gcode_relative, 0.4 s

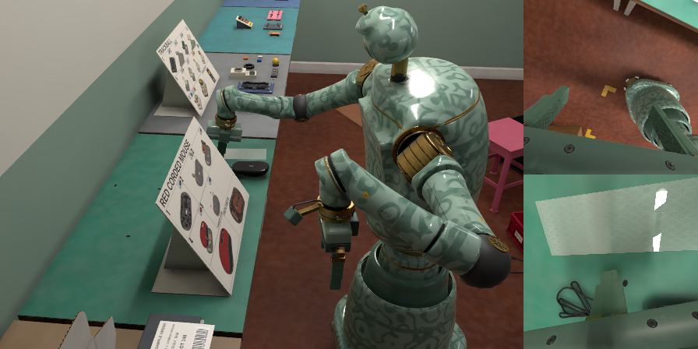R 588 -282 27, 17 0 -99, -98 -6 -17, 0. L 339 441 197, 0 0 -100, 0 -100 0, 110. Base. Camera 502 1223 903, -3 -85 -53, -100 4 -1

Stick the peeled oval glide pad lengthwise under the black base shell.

T1 G91 G1 X3.8 Y1.1 Z-6.7 A-0.3 B6.9 C-5.1 S0.0
M100 (base) 0.0 -0.2 0.0
